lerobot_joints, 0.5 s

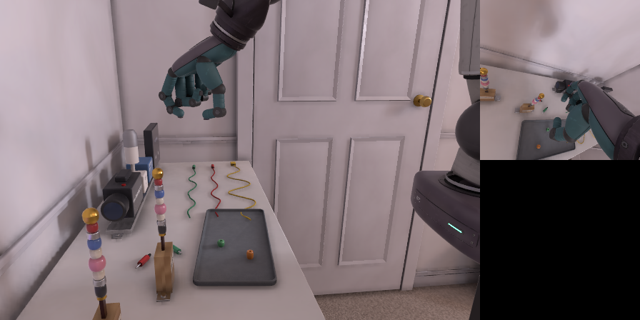R joints -4 15 8 94 -33 45 54, 586 40 312, 0 -1 -100, 91 -42 0, 22, tips 17 21 107, 17 73 108, 7 44 74, -10 40 66, -21 39 59. Torso joints 626. Base. Camera 507 572 401, 1 -96 -28, -100 -1 0
{"j1.pos": -3.9, "j2.pos": 14.9, "j3.pos": 7.5, "j4.pos": 93.6, "j5.pos": -33.1, "j6.pos": 44.8, "j7.pos": 53.8, "grip.pos": 23, "thumb_x.pos": 16.6, "thumb_y.pos": 21.0, "thumb_z.pos": 106.7, "index_x.pos": 17.1, "index_y.pos": 72.9, "index_z.pos": 107.9, "middle_x.pos": 6.7, "middle_y.pos": 43.6, "middle_z.pos": 74.1, "ring_x.pos": -9.8, "ring_y.pos": 39.9, "ring_z.pos": 66.5, "little_x.pos": -21.2, "little_y.pos": 39.1, "little_z.pos": 59.5, "t1.pos": 626.2, "forward.pos": 0.0, "left.pos": 0.0, "turn_left.pos": 0.0}

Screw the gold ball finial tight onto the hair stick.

{"j1.pos": 7.5, "j2.pos": 7.3, "j3.pos": 13.4, "j4.pos": 100.1, "j5.pos": -13.1, "j6.pos": 36.8, "j7.pos": 18.3, "grip.pos": 23, "thumb_x.pos": 16.6, "thumb_y.pos": 21.1, "thumb_z.pos": 106.9, "index_x.pos": 17.1, "index_y.pos": 73.0, "index_z.pos": 107.8, "middle_x.pos": 6.7, "middle_y.pos": 43.7, "middle_z.pos": 74.3, "ring_x.pos": -9.8, "ring_y.pos": 40.7, "ring_z.pos": 66.3, "little_x.pos": -21.0, "little_y.pos": 39.0, "little_z.pos": 59.5, "t1.pos": 626.2, "forward.pos": 0.0, "left.pos": 0.1, "turn_left.pos": 0.0}
